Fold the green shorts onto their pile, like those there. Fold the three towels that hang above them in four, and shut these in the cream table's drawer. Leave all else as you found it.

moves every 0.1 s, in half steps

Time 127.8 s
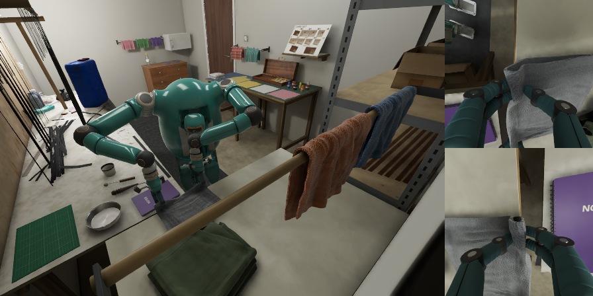C533 R429672406512598483443521579016t500483645i512516646m488516646e353597438 L467672433498596473558479421016t500517645i512484647m488484647e538597470

R498500504t500493500i500507500m500507500 L498500504t500507500i500493500m500493500
R498500502m500504500 L498498504t500504500
R498500502t500495500i500505500m500505500 L498498504t500505500i500495500m500495500
R498498504t500497500 L498498502t500503500
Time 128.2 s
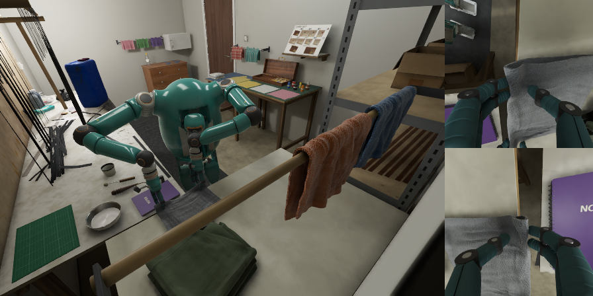C533 R428672406512598483443521579028t500476645i512522646m488522646e352597438 L466672434498596473558479421029t500524646i512478647m488478647e538597470

R498498504t500495500i500505500m500505500 L498498502t500505500i500495500m500495500
R498498504 L498498504
Rt500495500i500506500m500506500 Lt500505500i500494500m500494500
R498498502t500496500i500504500 L498498502t500504500i500496500
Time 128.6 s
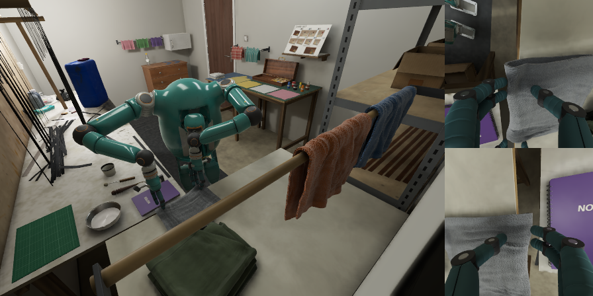C533 R428671407512598483443521579039t500471645i512527647m488527646e352597439 L466672434498596473558479421039t500528646i512473647m488473647e537597470

Rt500495500i500506500m500506500 Lt500506500i500494500m500494500
R500496500t500496500i500504500 L498496500t500504500i500496500
R500488500t500497500m500503500 L500488500t500503500
R502474500t500498500i500502500 L502476500i500498500
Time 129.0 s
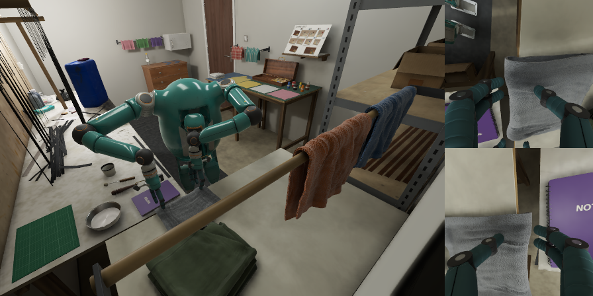C533 R428670407512598483443521579048t500467645i512532647m488532646e351596439 L466670434498596473558479421048t500533646i512468647m488468647e537597470

R504460498t500498500i500502500m500502500 L506462499t500502500i500498500m500498500
R506448497 L508448499
R508442497498500500500 L510442497498500498500
R511442495496500500500t500499500i500501500 L510442497496500498500t500501500i500499500e510456501
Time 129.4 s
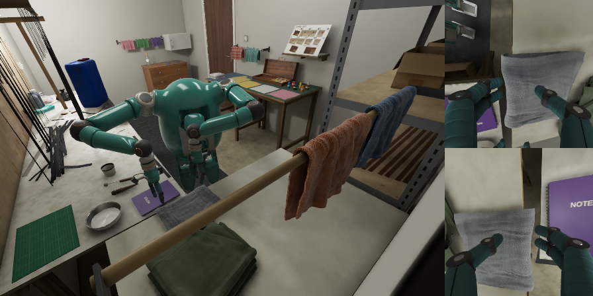C533 R429658407512598482443522579050t500466645i512533647m488533646e351592439 L468658434498596472557478421051t500534646i512467647m488467647e540591470

R513440495492500497500 L514440495494500497500
R516438496490502497500 L521438494492502495500
R523434494490502497500e509470495 L527436490490502495500
R527434492490502497500 L531434489490500495500
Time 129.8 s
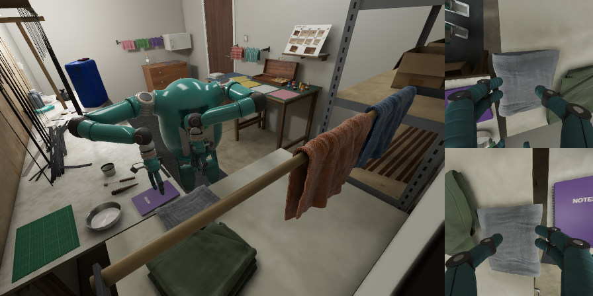C533 R433644405514596475444528578051t500465645i512534646m488533646e352586438 L473645432501594466556471422051t500535646i512466647m488467647e543581472

R527438494490500497500 L529438489490500497500
R524448496492500497500 L525446488492500497500
R518458496494500497500 L521460490494500497500
R513472495496500498500 L515472493
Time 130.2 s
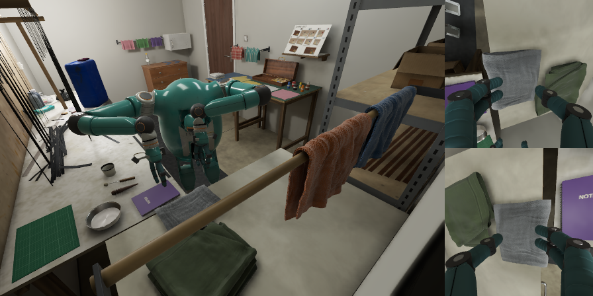C533 R438634404516594470445533576051t500465645i512534646m488533646e355582436 L478634430502592461555466424051t500535646i512466647m488467647e547574475

R504486496 L508486497
R502494498498500500500
hold
hold
hold
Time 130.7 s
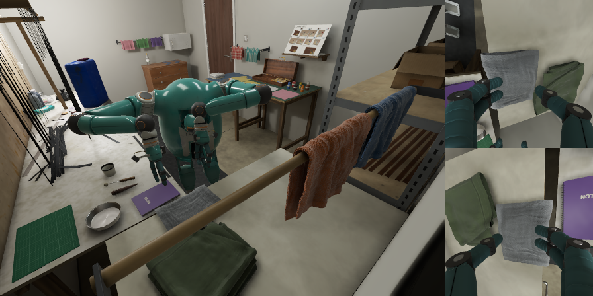C533 R438633404516594469445534576051t500465645i512534646m488533646e356581436 L479633430502592461555466424051t500535646i512466647m488467647e548573475

R502494498 L502494498498500498500
R506486497498502500500 L507486495
R513472491496502498500 L513472489496502498500
R519462488496502496500 L520460484496502496500
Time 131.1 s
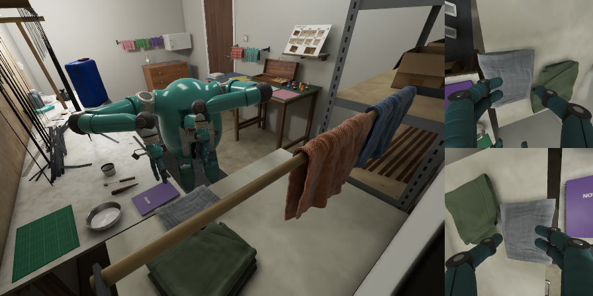C533 R440629402517593467446536576051t500465645i512534646m488533646e357580435 L481629428504591459554464424051t500535646i512466647m488467647e549571476

R526448482494502495500 L526446478494502495500
R530436479492504495500 L531436473493502493500
R534430477492504495500 L535430471493504493500
R534428477493504493500 L535428471493504493500
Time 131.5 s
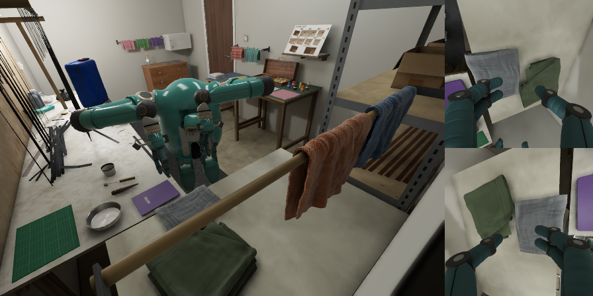C533 R447615398519591462449542575051t500465645i512534646m488533646e362577432 L487615422507589455551458425051t500535646i512466647m488467647e551565479

R534428477493504493500 L535428471493502493500e508460519
R534428477491504493500 L533428471493502493500
R532428475490504495500e535468491 L533428471493504493500
R532428475490504495500 L535428469493504493500
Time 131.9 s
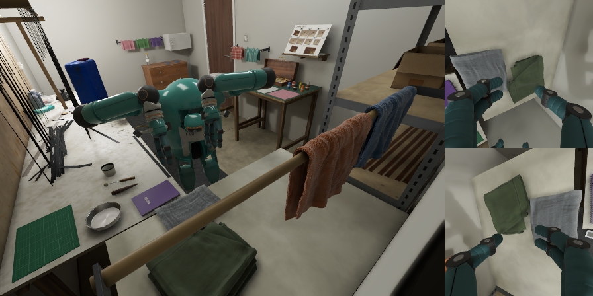C533 R454599392522587456453549574051t500465645i512534646m488533646e370571430 L495599415510586450546451426051t500535646i512466647m488467647e553557483

R534428477493504493500 L535428469493502493500
R534428477493504493500 L535428471491502493500
R534428475491504493500 L535428471491504491500
R534428477491504493500 L535428471493504491500
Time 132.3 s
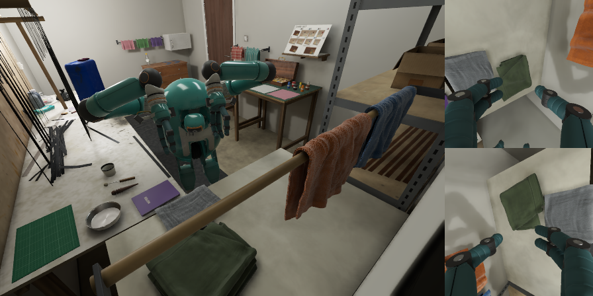C533 R462583387525583450458555572051t500465645i512534646m488533646e379565429 L503583409513582444542444428051t500535646i512466647m488467647e553551486

R534430477490504495500 L535428469493502493500
R534428475490504495500 L535428469491502493500
R534428475491504493500 L535428471491502493500
R534428477491504493500 L535428471493504493500
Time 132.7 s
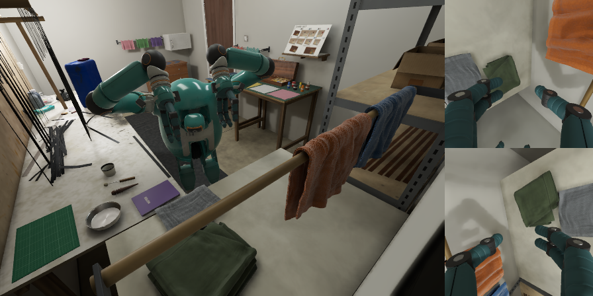C533 R470568382527579445463562569051t500465645i512534646m488533646e388558429 L510568402516578439538438431051t500535646i512466647m488467647e551547488

R532430477491504493500 L533428471493504493500
R532430477492504495500 L533428471491502493500
R532430477492504495500 L533430471491502493500
R532432479491504493500 L533434473493502493500
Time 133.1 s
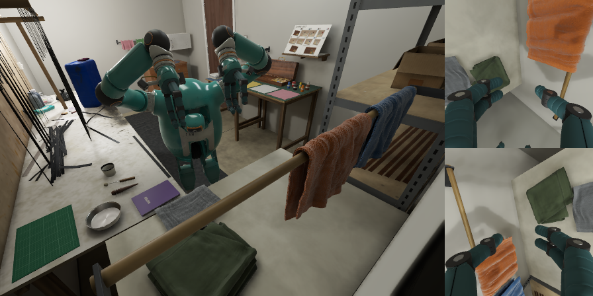C533 R477552376528574439467567567051t500465645i512534646m488533646e399550431 L517552396518574435533433434051t500535646i512466647m488467647e548542488

R528444481493502493500 L528442477493502493500
R522454484492502495500 L522454480495502493500
R515468489 L515468485496502496500
R509482495 L509482493
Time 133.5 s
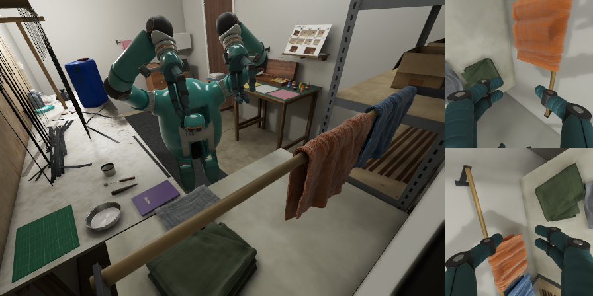C533 R481543373530571436470570565051t500465645i512534646m488533646e407545434 L522543392520571432529430435051t500535646i512466647m488467647e543539488

R504492496 L502492496498500500500
L500496498
hold
hold
B501500500
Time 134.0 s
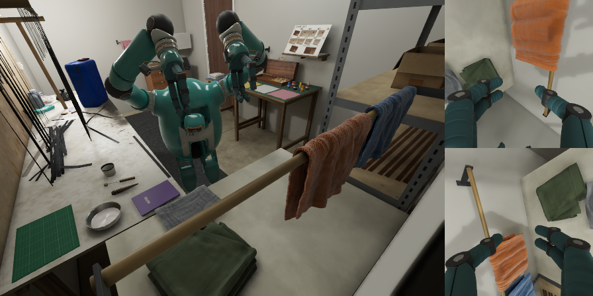C533 R482543373530571436470570564051t500465645i512534646m488533646e408545435 L522543392520570432530429436051t500535646i512466647m488467647e543538488

B508502504
L500502500 B520505512
B534508520
B546511526
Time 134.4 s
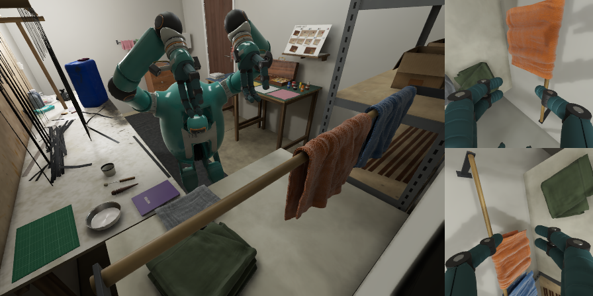C533 R493542367532571437468571563051t500465645i512534646m488533646e416545427 L533542387523570433532429437051t500535646i512466647m488467647e549538484

B554513531
B558515534
B558515534
B555514532
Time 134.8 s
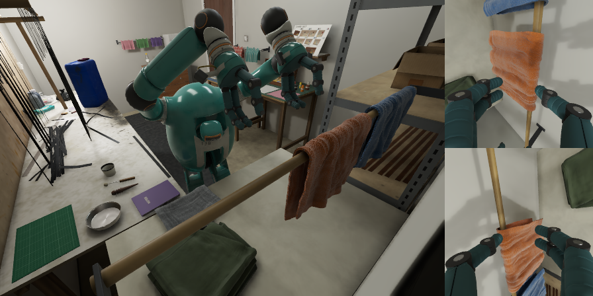C533 R525543350538571441461570560051t500465645i512534646m488533646e441545403 L563543374529570435538429441051t500535646i512466647m488467647e568539474

B547512527
B536509521
B523505514
B509502506
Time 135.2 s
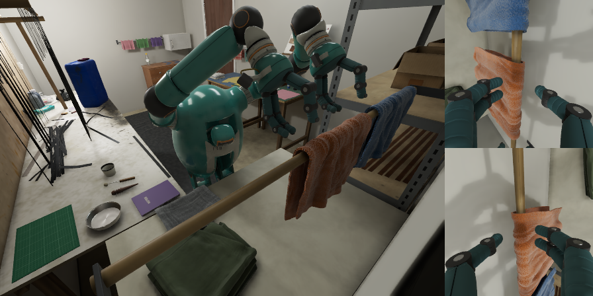C533 R545543342541571443458570557051t500465645i512534646m488533646e459545389 L581543368533571437542430443051t500535646i512466647m488467647e581539467

hold
hold
hold
hold
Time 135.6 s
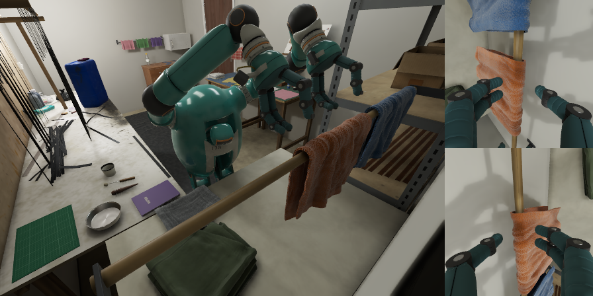C533 R543542343542571443458570557051t500465645i512534646m488533646e459545389 L579543369533570437542429443051t500535646i512466647m488467647e581538468

hold
hold
hold
hold
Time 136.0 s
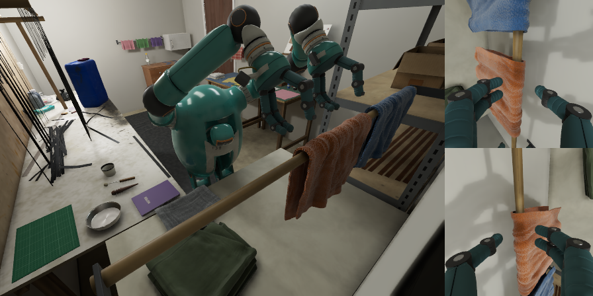C533 R543542343542571443458571557051t500465645i512534646m488533646e459545389 L579542369533570437542429443051t500535646i512466647m488467647e581538468

hold
R502502499498500499500 L501502498498500499500t500499500i500501500m500501500
R500504500495500496500t500504500i500497500m500497500 L498504499495500496500
R499508502492500493500t500502500i500498500m500498500 L499508502492500493500t500495499i500504499m500503499
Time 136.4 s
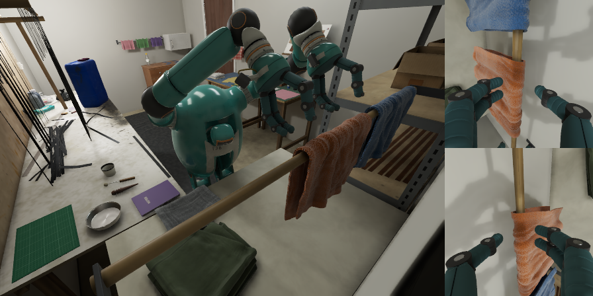C533 R543543343543569441459573555049t500467645i512533647m488532646e458545388 L579543369534568435540427445050t500534646i512467647m488467647e582539468

R501512502488500490500t500506499i500495499m500496499 L499514502488500490500t500497500i500503500m500502500
R501516502483500489500t500501500i500498500m500499500 L498520499483502489500t500494499i500505499m500505499
R502522501479500485500t500505500i500496500m500496500 L498522499479502487500t500499500i500502500m500502500
R501522502478500483500t500500501i500499501m500499501 L496522499477502485500t500496500i500503500m500503500
